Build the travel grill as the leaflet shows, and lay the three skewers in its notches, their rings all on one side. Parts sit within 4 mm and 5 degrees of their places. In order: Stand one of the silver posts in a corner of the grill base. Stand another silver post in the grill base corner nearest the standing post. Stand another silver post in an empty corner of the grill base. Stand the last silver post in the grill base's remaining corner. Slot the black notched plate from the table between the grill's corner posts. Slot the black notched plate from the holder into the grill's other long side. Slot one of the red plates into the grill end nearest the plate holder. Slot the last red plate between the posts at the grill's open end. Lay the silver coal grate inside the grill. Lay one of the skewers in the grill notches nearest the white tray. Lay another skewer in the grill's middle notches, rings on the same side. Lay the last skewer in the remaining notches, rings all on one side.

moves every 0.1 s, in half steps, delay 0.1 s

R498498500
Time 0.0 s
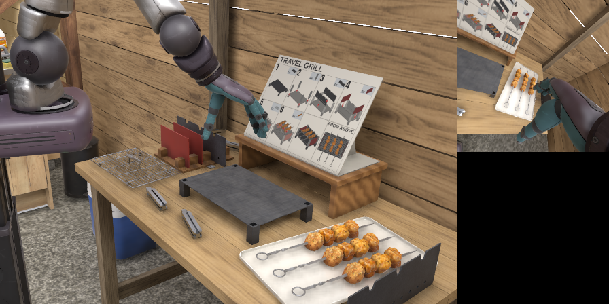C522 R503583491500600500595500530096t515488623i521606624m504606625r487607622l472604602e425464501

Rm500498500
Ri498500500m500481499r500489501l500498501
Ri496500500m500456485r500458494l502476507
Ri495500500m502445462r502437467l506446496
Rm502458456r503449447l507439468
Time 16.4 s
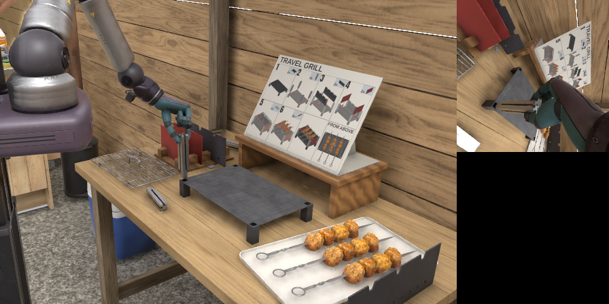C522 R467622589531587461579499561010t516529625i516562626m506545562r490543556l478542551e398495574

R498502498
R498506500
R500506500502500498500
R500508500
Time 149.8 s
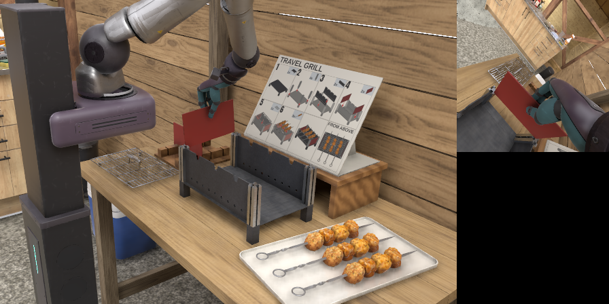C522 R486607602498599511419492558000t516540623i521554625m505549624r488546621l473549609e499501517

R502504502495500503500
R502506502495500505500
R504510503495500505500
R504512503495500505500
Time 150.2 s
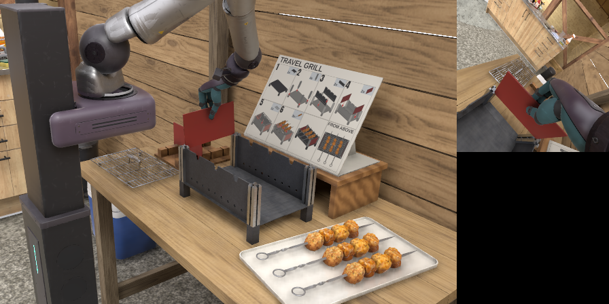C522 R486608602495600509419491557000t516540623i521554625m505549624r488546621l473549609e501503519

R504508501
hold
hold
hold
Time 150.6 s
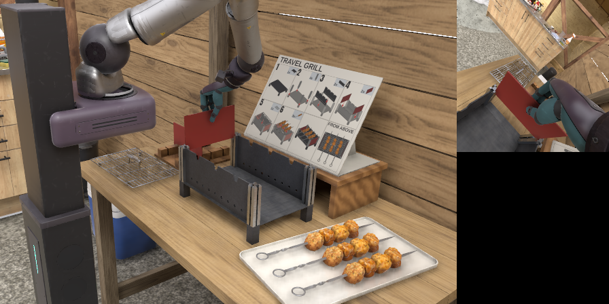C522 R487610602493600507419491558000t516540623i521554625m505549624r488546621l473549609e502504520

R498516500500500502500
R498536502
R498556502
R500564500500500502500
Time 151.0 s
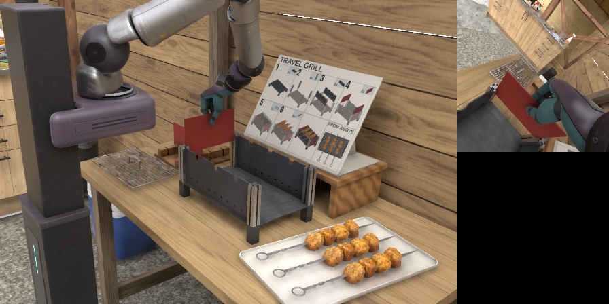C522 R487614603492599507419490558000t516540623i521554625m505549624r488546621l473549609e503506521

R498568500
R498570500498500502500
R498566500
R498562500
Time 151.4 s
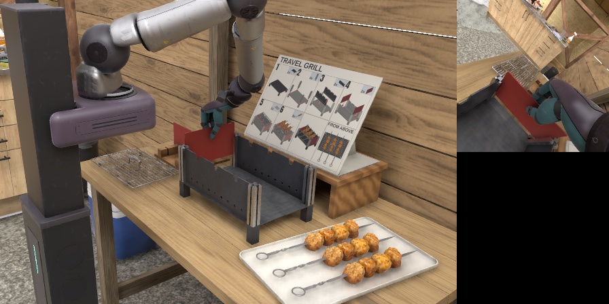C522 R487627603491599506419489558000t516540623i521554625m505549624r488546621l473549609e509517525

R498550500
R498538500500500502500
R498522500
hold
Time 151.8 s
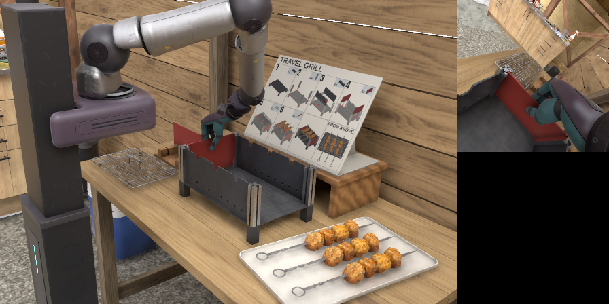C522 R487634603490599505419489558000t516540624i521553625m505549624r488546621l473549609e511522526

hold
hold
R498502500t498525488i499483492m500489493r500499499
Rt498509497i500494498m500496498
R498500500t500499500i501501500m500501500r500501500l500501500
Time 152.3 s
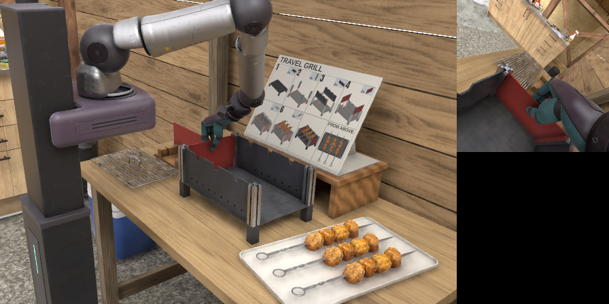C522 R487635603490599505419489558000t516540624i520553625m505549624r488546621l473549609e511524526

Rt500497500i502504500m499503500r500503500l500504500
Rt500496500i500505500m500505500r500505500l500505500
Rt499486500i500515500m500518500r500518501l500517500
Rt498484500i500512500r500517501l500517500
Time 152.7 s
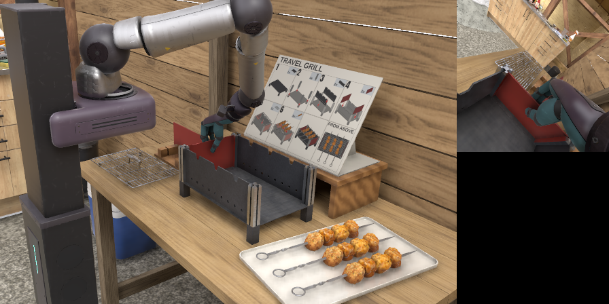C522 R487635603490599505419489558005t517535624i521558625m505553625r488549621l473553609e511524527

Rt499490500m499512501r500512500l500513500
Rt499498500i500502500r500508500l500507500
Rt500502500
hold
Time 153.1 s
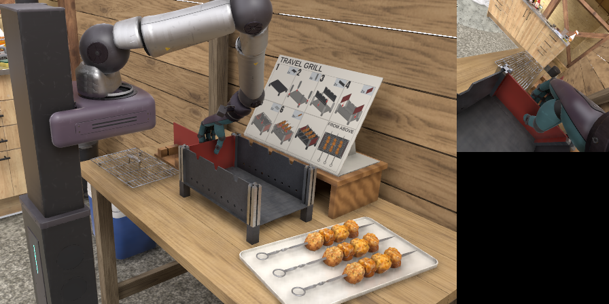C522 R487635603490599505419489558030t515524624i521569625m504568626r488566622l472570609e511524527

hold
R498498498
R498496498
R498492498
R498466500
